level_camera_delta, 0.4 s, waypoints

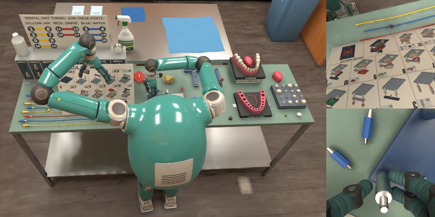R -1 1338 1099, 0 100 0, 61 0 -79, 18, tips 0 -18 145, 12 17 147, -12 17 147. L -285 1081 971, 0 100 -1, -98 0 18, 126, tips 0 75 145, 12 -74 147, -12 -74 147. Base. Camera 1387, 5 81 59, 100 -6 0

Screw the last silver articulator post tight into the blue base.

R499500498501398500501t500500500i500500500m500500500
